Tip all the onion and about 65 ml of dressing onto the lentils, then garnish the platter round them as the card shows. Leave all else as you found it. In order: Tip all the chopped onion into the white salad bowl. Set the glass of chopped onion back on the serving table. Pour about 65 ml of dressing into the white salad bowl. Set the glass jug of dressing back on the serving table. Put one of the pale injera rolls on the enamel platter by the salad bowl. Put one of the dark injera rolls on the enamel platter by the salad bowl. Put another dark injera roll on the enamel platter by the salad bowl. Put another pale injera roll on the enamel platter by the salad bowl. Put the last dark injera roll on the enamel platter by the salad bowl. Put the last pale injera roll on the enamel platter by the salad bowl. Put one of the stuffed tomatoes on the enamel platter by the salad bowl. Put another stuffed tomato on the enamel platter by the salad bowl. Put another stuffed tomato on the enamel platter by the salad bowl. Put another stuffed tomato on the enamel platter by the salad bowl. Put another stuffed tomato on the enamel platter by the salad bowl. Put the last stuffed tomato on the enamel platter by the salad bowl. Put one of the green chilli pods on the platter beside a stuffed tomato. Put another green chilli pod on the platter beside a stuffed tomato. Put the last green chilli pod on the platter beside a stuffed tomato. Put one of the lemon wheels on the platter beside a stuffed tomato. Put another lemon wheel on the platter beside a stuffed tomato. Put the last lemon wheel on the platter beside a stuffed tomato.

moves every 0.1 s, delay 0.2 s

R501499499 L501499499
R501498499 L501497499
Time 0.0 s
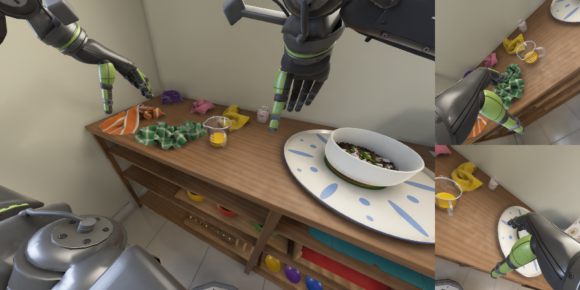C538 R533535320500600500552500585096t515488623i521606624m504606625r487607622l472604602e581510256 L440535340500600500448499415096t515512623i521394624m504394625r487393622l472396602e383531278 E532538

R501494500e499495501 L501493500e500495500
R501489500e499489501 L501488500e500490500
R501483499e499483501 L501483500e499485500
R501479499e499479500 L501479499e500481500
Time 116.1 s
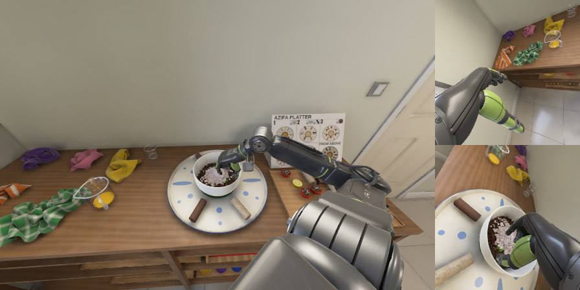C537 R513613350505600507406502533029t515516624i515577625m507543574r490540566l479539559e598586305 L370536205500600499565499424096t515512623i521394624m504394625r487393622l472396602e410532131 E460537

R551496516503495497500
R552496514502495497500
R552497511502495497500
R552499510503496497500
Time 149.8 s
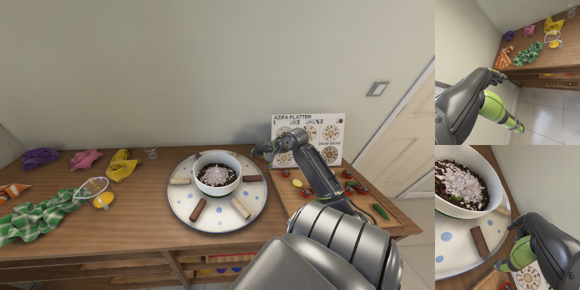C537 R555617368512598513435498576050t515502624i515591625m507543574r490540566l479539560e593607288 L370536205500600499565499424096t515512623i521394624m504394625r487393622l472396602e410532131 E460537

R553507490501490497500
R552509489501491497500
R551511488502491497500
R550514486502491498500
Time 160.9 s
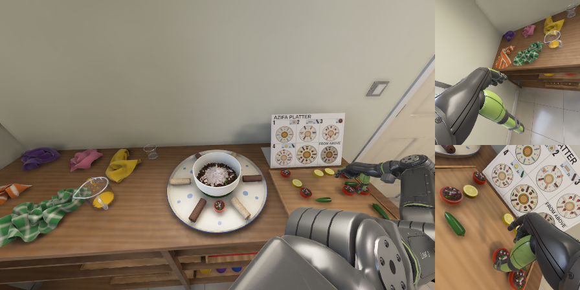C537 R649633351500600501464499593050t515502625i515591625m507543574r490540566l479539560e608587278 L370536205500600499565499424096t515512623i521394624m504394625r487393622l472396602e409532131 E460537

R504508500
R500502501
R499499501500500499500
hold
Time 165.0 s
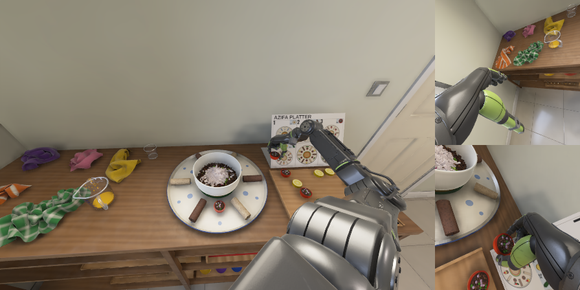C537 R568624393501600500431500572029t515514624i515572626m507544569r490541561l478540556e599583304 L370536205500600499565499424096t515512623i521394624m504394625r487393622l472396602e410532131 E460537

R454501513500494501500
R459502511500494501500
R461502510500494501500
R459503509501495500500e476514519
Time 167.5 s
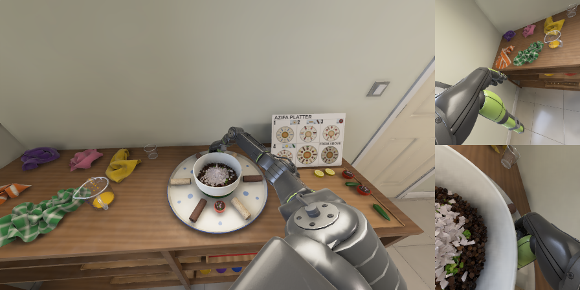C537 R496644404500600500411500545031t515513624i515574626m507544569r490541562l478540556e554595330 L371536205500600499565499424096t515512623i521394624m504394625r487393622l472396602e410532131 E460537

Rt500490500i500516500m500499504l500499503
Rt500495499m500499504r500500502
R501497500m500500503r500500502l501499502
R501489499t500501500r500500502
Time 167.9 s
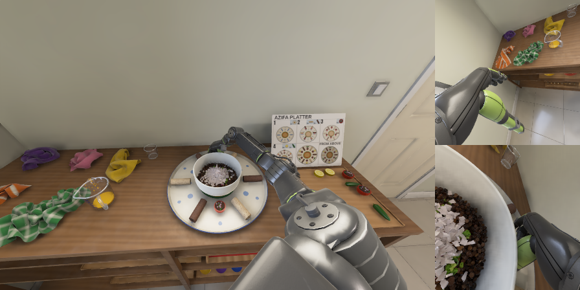C537 R496644404500600500411500545051t515501624i515591626m507543572r490541564l478539558e554595330 L371536205500600499565499424096t515512623i521394624m504394625r487393622l472396602e410532131 E460537

R503479499500501501500
R516473497500506501500r500500501
R530473494498511502500
R542481492497515503500
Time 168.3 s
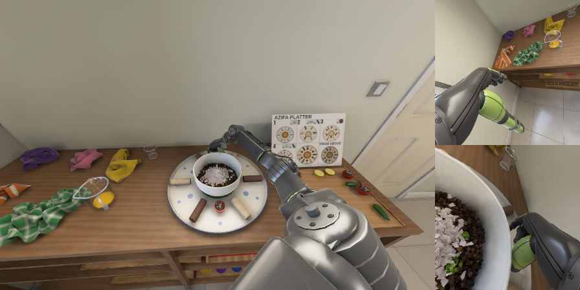C537 R497638404499600500412499547050t515502624i515592626m507544574r490540565l479539559e558593330 L371536205500600499565499424096t515512623i521394624m504394625r487393622l472396602e410532130 E460537

R547490491497518503500
R549494490497519503500
R549494490497518503500
R548495491498518503500
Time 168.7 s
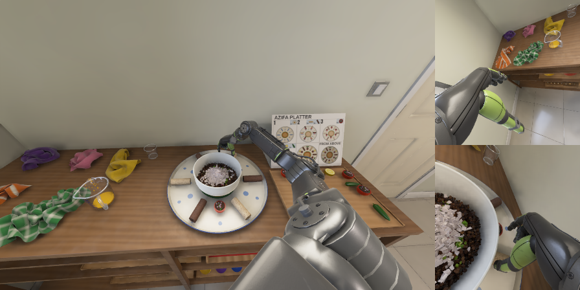C537 R514632401496600497425498566050t515502624i515592626m507544574r490540566l479539559e577590323 L371536205500600499565499424096t515512623i521394624m504394625r487393622l472396602e410532131 E460537

R546495491498518503500
R545496490498517503500e529491475
R546498490498517503500e522505472
R548500490498518503500
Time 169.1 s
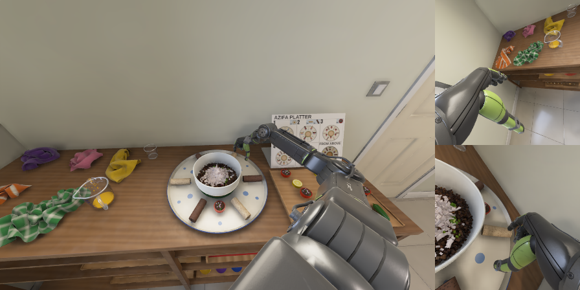C537 R534629398490599497445497584050t515502624i515592626m507544574r490540566l479539559e593582313 L370536205500600499565499424096t515512623i521394624m504394625r487393622l472396602e410532131 E460537

R549498490498518503500
R550499489499518504500
R551500489499519504500
R550501489499519503500
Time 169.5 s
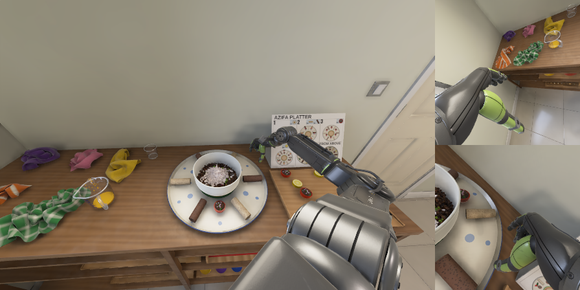C537 R557628393482598499473496596050t515502624i515592626m507544574r490540566l479539559e599588300 L370536205500600499565499424096t515512623i521394624m504394625r487393622l472396602e410532131 E460537

R549500490499519503500
R549501490499519503500
R548501490500518504500
R548501490500518504500
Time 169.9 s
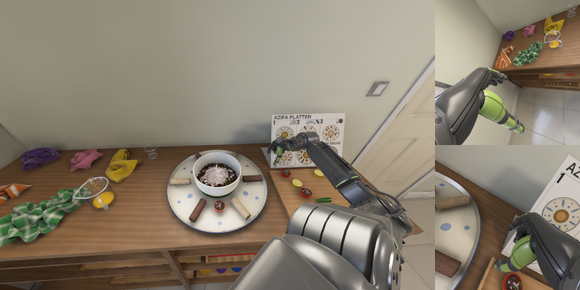C537 R576628390477597503498496600050t515502624i515592626m507544574r490540566l479539559e602594289 L370536205500600499565499424096t515512623i521394624m504394625r487393622l472396602e410532131 E460537

R548501489500519503500
R548500490500519503500
R548501490501518504500e502502487
R547501490501518504500
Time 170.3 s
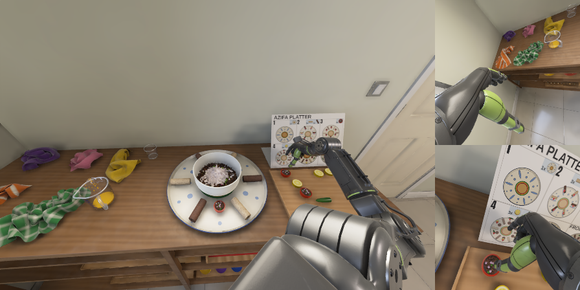C537 R597628385473596511525496597050t515502624i515592626m507544574r490540566l479539559e602598282 L370536205500600499565499424096t515512623i521394624m504394625r487393622l472396602e409532131 E460537

R547501490501519503500
R547501490501519503500
R547501490501518503500
R546501490502518503500
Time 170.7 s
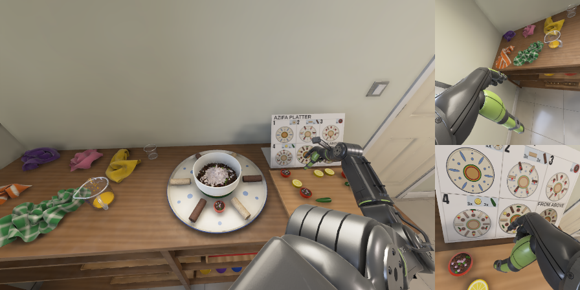C537 R617629381472594520551497586050t515502624i515592626m507544574r490540566l479539559e602599278 L370536205500600499565499424096t515512623i521394624m504394625r487393622l472396602e409532131 E460537

R546502490502519502500
R547503490502519502500
R546502491503519502500
R546502491503519502500
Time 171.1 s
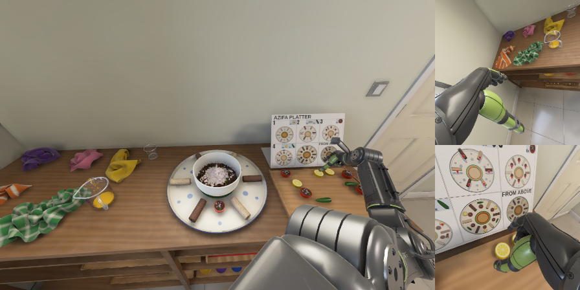C537 R638630377474592530573499569050t515502624i515592626m507544574r490540566l479539559e602599278 L370536205500600499565500424096t515512623i521394624m504394625r487393622l472396602e409532131 E460537

R546503490503518502500
R544503491503518502500
R541503492503517501500
R530507494502513500500
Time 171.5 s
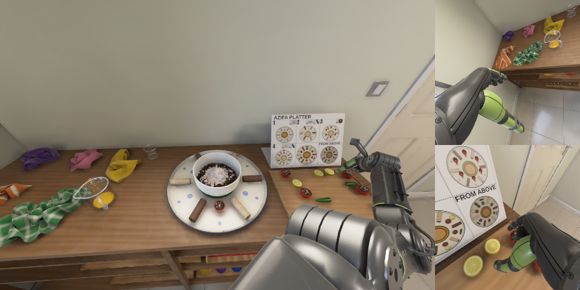C537 R659632373479589540589499546050t515502624i515592626m507544574r490540566l479539559e603596281 L370536205500600499565499424096t515512623i521394624m504394625r487393622l472396602e409532131 E460537

R517512497501508500500
R506509499
hold
R499499500
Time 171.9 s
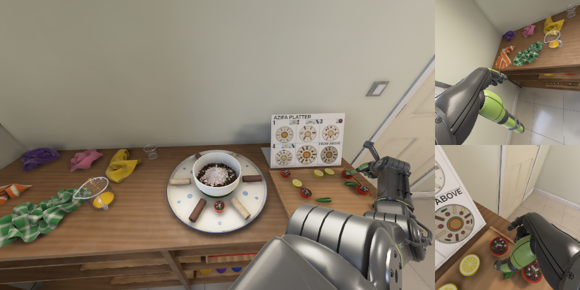C537 R670636371485588546595500531050t515502624i515592626m507544574r490540566l479539559e602595285 L370536205500600499565499424096t515512623i521394624m504394625r487393622l472396602e409532131 E460537

hold
R498499501t500503500i500498500
R497504506t500505500i500497500
R496511511i500497500
R497517511t500504500i500497500
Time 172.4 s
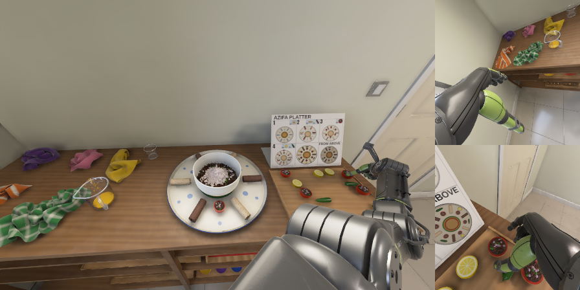C537 R670637372485588546595500531047t515505624i515590626m507544574r490540566l479539559e602595286 L370536205500600499565499424096t515512623i521394624m504394625r487393622l472396602e409532131 E460537

R498518506t500504500i500497500
R499512502t500504500i500497500
R499504500t500504500i500497500
Rt500504500i500497500
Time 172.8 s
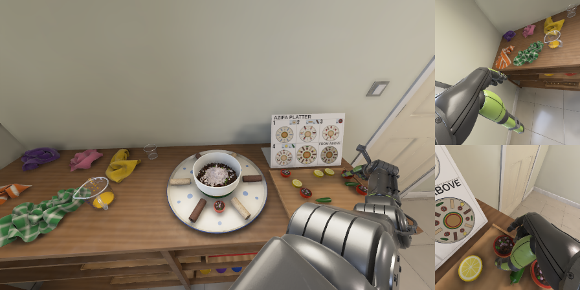C537 R670644374485588546595500531040t515510624i515586626m507544574r490540566l479539559e600595290 L370536205500600499565499424096t515512623i521394624m504394625r487393622l472396602e409532131 E460537

Ri500497500
Rt500503500i500496500
Rt500503500i500496500
Rt500503500i500496500
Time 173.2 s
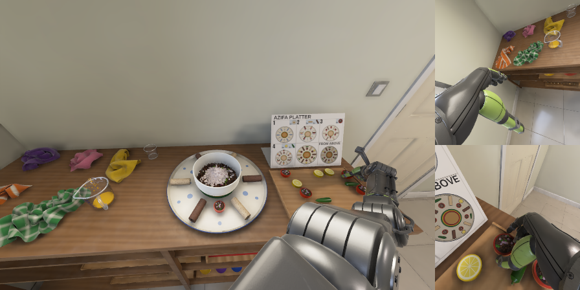C537 R670644375485588546595500531035t515513624i515583626m507544574r490540566l479539559e600595291 L370536205500600499565499424096t515512623i521394624m504394625r487393622l472396602e409532131 E460537

Rt500499500i500495500
Ri500495500
R499498500i500494500
R498490500i500494500
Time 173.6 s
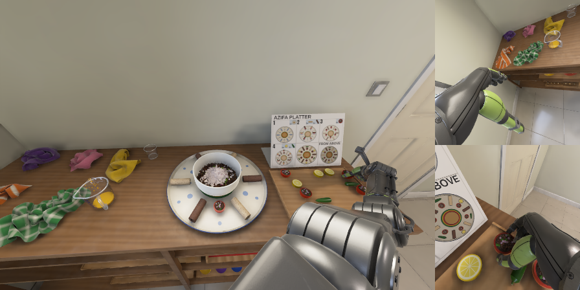C537 R670644375485588546595500531031t515515624i515578626m507544574r490540566l479539559e600595291 L370536205500600499565499424096t515512623i521394624m504394625r487393622l472396602e409532131 E460537

R497480500i500493500
R487474499500496500500t501504500i500497499e506501482
R474473496500491500500t501507500i500497499m500500498r500500498l500500498
R460480493500487500500t501509499i501496499m500500497r500500497
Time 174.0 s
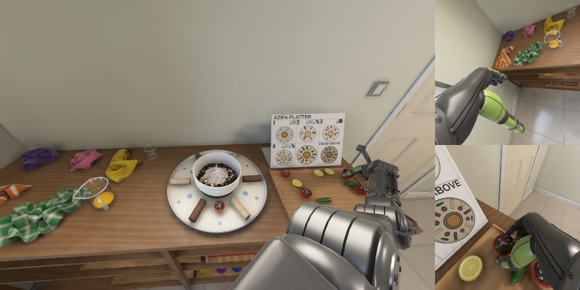C537 R669639374485588546595500532031t514512624i515572626m507544574r490540566l479539559e602595287 L370536205500600499565499424096t515512623i521394624m504394625r487393622l472396602e409532131 E460537

R451491492500484500500t500507499m500500497l500500497
R447498492500482500500i501494499m500500497r500500497l500501498
R446500492500482501500t500505500i500494499m500500497r500501498
R445500492500482501500
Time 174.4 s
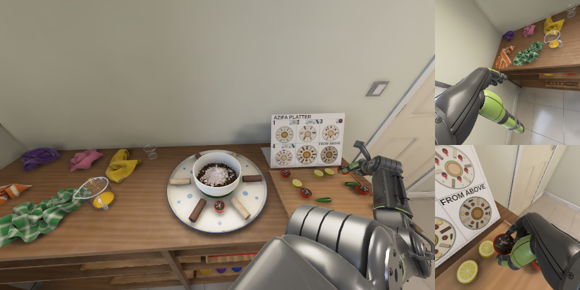C537 R652633371477588542587499550028t515515624i515573626m507544571r490540563l479539557e601602274 L370536205500600499565499424096t515512623i521394624m504394625r487393622l472396602e409532131 E460537

R445500492500482500500
R446500492500481500500e496506479
R446500492500481501500
R446501492500482501500
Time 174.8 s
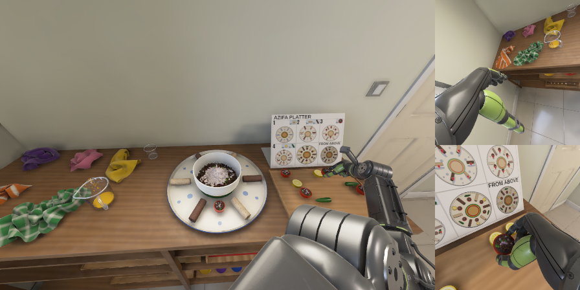C537 R629633367468588534571499570029t515515625i515573625m507544568r490541561l478540556e598606264 L370536205500600499565499424096t515512623i521394624m504394625r487393622l472396602e409532131 E460537

R446501493500482501500
R446500493500482501500
R446500493500482500500
R446500493500482500500
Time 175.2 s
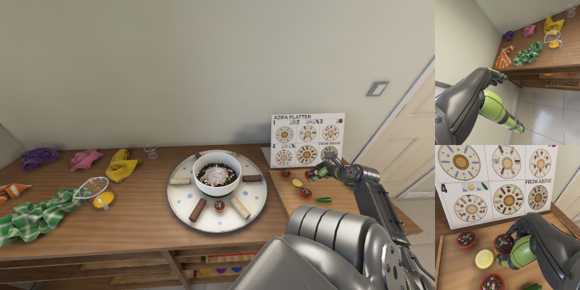C537 R603633363459588523548499588029t515515625i515573625m507544568r490541561l478540556e596608258 L370536205500600499565499424096t515512623i521394624m504394625r487393622l472396602e409532131 E460537

R446500493500482501500
R446500493500482501500
R446500493500482500500
R446500493500482500500
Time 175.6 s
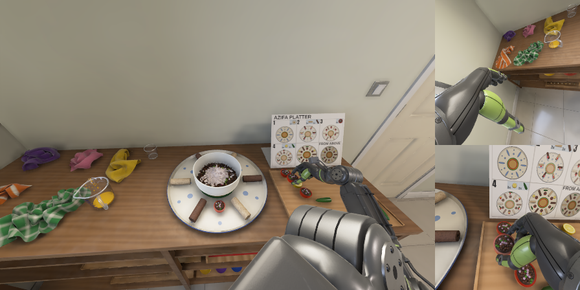C537 R583634359454588513526499597029t515515625i515573625m507544568r490541561l478540556e595610256 L370536205500600499565499424096t515512623i521394624m504394625r487393622l472396602e410532131 E460537

R446500493500482501500
R447500493499482501500
R447500493499483500500
R447500493500483500500
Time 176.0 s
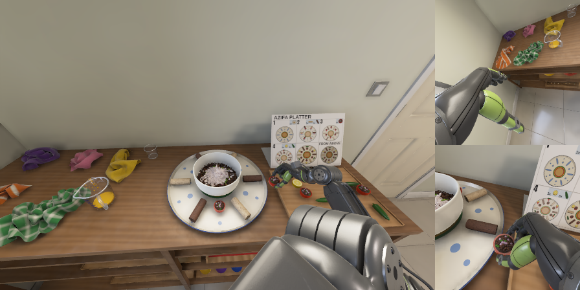C537 R557634355452588499496499600029t515515625i515573625m507544568r490541561l478540556e594610259 L370536205500600499565499424096t515512623i521394624m504394625r487393622l472396602e410532131 E460537

R447501493500483500500
R458509495500486500500
R472519497500491501500
R486523498500496501500
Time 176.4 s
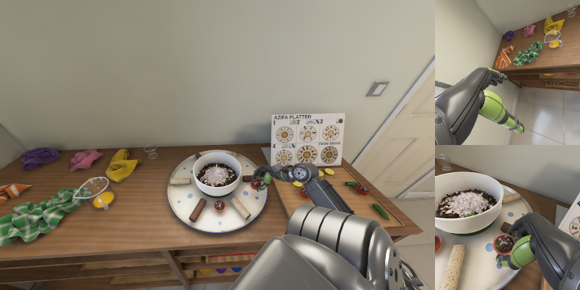C537 R537634352454588489475499597028t515515625i515573625m507544568r490541561l478540556e594612267 L370536205500600499565499424096t515512623i521394624m504394625r487393622l472396602e410532131 E460537

R496521499
R501513500500500500500t499505499r500500499l500500499
hold
R500500501
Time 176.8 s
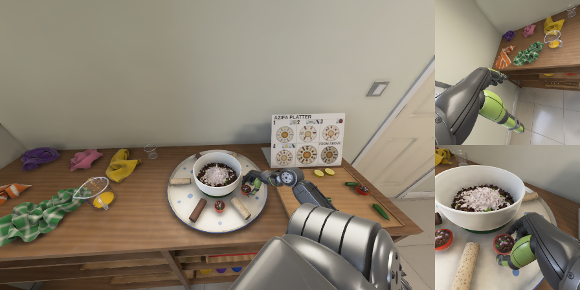C537 R532644350455588486469499595028t515515625i515573625m507544568r490541561l478540556e591614266 L370536205500600499565499424096t515512623i521394624m504394625r487393622l472396602e410532131 E460537

hold
Rt501504500i501495500
Rt500502500i500498500
Rt500499500i500501500
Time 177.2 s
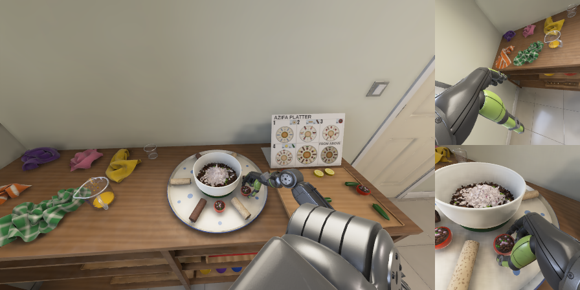C537 R532644351455588486469499595029t514515624i515573625m507544568r490541560l478540555e591614266 L370536205500600499565499424096t515512623i521394624m504394625r487393622l472396602e410532131 E460537

Rt500497500i500503500
Rt500495500i500505500
Rt500487500i500516500m500500502r500500502l500500502
Rt501490500i500516500m500500504r500499503l501499502
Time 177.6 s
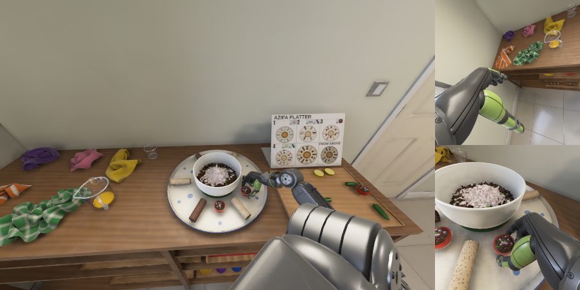C537 R532644351455588486469499595033t514512624i515576626m507544568r490541560l478540555e591614266 L370536205500600499565499424096t515512623i521394624m504394625r487393622l472396602e410532131 E460537

Rm500500505r500499504l501499503
Rt501499500r500500502
Rr500500502l500500502
Rr500500502
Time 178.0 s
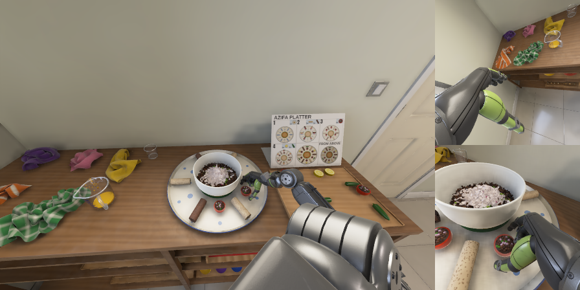C537 R532644351455588486469499595050t515502624i515592626m507544573r490540564l479539558e591614266 L370536205500600499565499424096t515512623i521394624m504394625r487393622l472396602e410532131 E460537

R500492501l500500501
R501482501
R509474504500502498500
R521470507501504496500
R534473511501507495500
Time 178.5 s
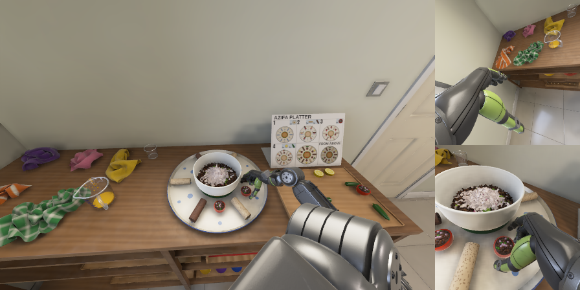C537 R534637351455588487470499596050t515502624i515592626m507544574r490540566l479539559e593612268 L370536205500600499565499424096t515512623i521394624m504394625r487393622l472396602e410532131 E460537

R543481514501510494500m500500501
R547487516501511492500
R548488515501510492500
R548489513500510492500
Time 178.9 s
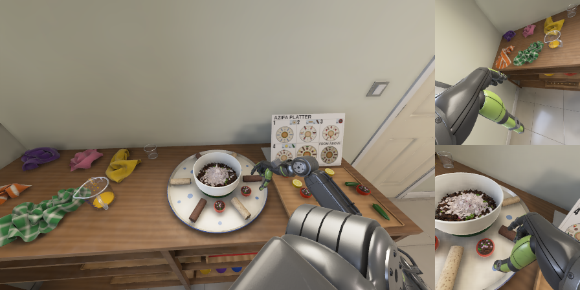C537 R548629356461592493481500598050t515502624i515592626m507544574r490540566l479539559e598607268 L370536205500600499565499424096t515512623i521394624m504394625r487393622l472396602e410532131 E460537

R549491511500511491500
R550493509500511491500
R550495507499511491500
R550496505499511491500
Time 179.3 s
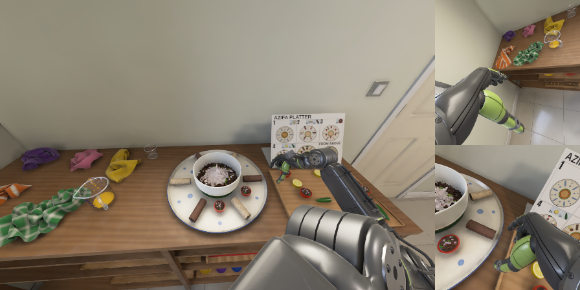C537 R570625361472596499497500600050t515502624i515592626m507544574r490540566l479539559e601602268 L370536205500600499565499424096t515512623i521394624m504394625r487393622l472396602e410532131 E460537

R550497504499512491500
R550498502498512491500
R550499501498511491500
R550499501498511491500e507489499
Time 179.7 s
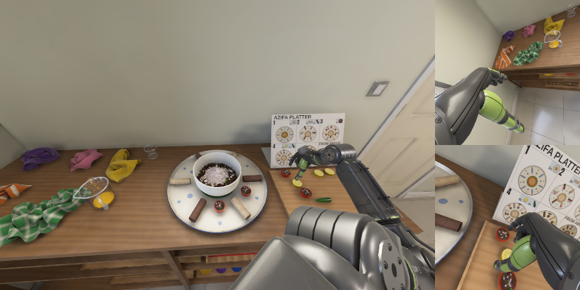C537 R592624363484599501514502599050t515502624i515592626m507544574r490540566l479539559e604599267 L370536205500600499565499424096t515512623i521394624m504394625r487393622l472396602e410532131 E460537

R550500500498511491500e507489500
R550501499498511491500e505491501
R550502498498511491500
R550502497498511491500e499501506
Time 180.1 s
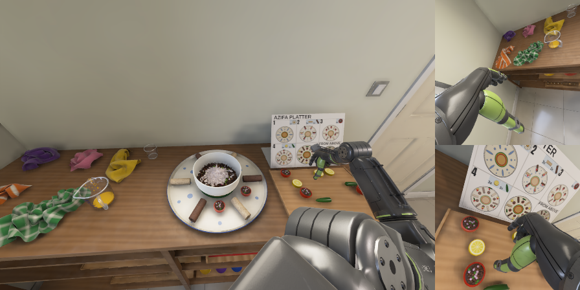C537 R618624363498600499532502595050t515502624i515592626m507544574r490540566l479539559e606595268 L370536205500600499565499424096t515512623i521394624m504394625r487393622l472396602e409532131 E460537

R549504495497511492500e497504508
R549506492497512492500
R548507491496511492500
R548509489496511492500
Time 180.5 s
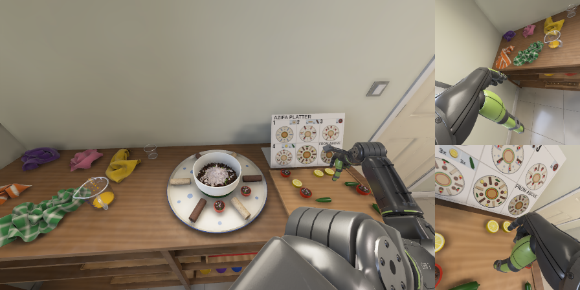C537 R637626361507600495546501589050t515502624i515592626m507544574r490540566l479539559e606594270 L370536205500600499565500424096t515512623i521394624m504394625r487393622l472396602e409532131 E460537

R547510487496511492500
R545510486496510493500
R542510487496509493500
R530512491497507495500
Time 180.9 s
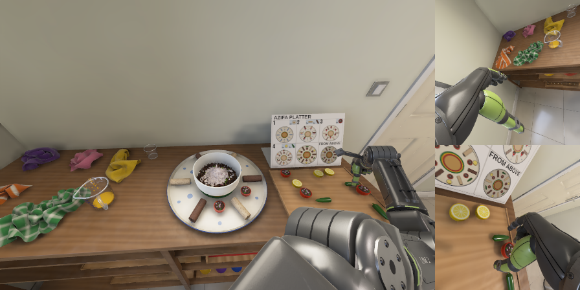C537 R659630355516598487560501580050t515502624i515592626m507544574r490540566l479539559e607591273 L370536205500600499565500424096t515512623i521394624m504394625r487393622l472396602e409532131 E460537

R515514496498504497500
R504511499
R500504500
hold
